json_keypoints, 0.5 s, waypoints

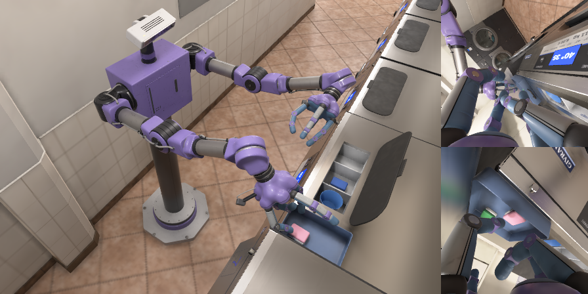R 933 -223 1358, 63 12 -77, -9 99 8, 55, tips 0 -40 179, -26 0 113, 0 35 179, -139 0 161. L 780 83 1375, 0 -91 -41, -19 40 -89, 0, tips 0 -26 162, 40 0 179, -1 -35 190, -32 -4 190. Camera 1054 -734 2217, -42 51 -75, 76 65 1
{"right": {"points": [857.4, -237.7, 1450.6, 935.9, -260.2, 1355.0, 929.2, -186.0, 1361.3], "thumb": [0.0, -39.7, 179.1], "index": [-25.8, 0.0, 113.3], "middle": [0.1, 34.6, 178.8], "ring": [-139.1, 0.3, 161.0]}, "left": {"points": [779.5, 192.2, 1424.4, 777.8, 86.8, 1366.2, 781.7, 78.8, 1384.1], "thumb": [0.0, -26.2, 162.1], "index": [39.8, 0.0, 179.1], "middle": [-0.8, -35.1, 190.3], "ring": [-32.2, -3.8, 189.7]}}

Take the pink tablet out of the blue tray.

{"right": {"points": [857.0, -243.4, 1444.6, 935.9, -269.9, 1350.5, 926.1, -196.0, 1351.0], "thumb": [0.0, -39.5, 178.9], "index": [-26.0, 0.0, 113.4], "middle": [0.0, 35.3, 178.5], "ring": [-140.1, 0.5, 160.3]}, "left": {"points": [779.4, 192.3, 1424.5, 777.7, 86.9, 1366.2, 781.5, 78.9, 1384.1], "thumb": [0.0, -29.0, 159.4], "index": [40.4, 0.0, 179.9], "middle": [-0.7, -31.6, 189.8], "ring": [-31.7, -3.8, 189.8]}}
